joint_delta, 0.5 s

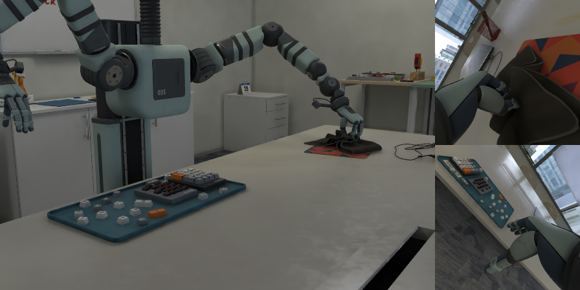R joints 165 27 -106 114 -72 -29 -60, 181 -545 168, 0 0 -100, 100 0 0, 81, tips 13 -10 103, 18 89 104, 3 90 105, -11 90 102. L joints 132 49 8 87 9 -9 -56, 564 420 24, 1 1 -100, -99 14 -1, 6, tips 13 -23 105, 18 -42 105, 3 -41 106, -11 -39 103. Torso joints 590. Base. Camera 1170 -1071 334, -61 77 -20, 78 62 -1

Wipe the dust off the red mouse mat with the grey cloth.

R500500501499500500501500 L458387582574542603630495t508449466i495531480m502517489r500501500
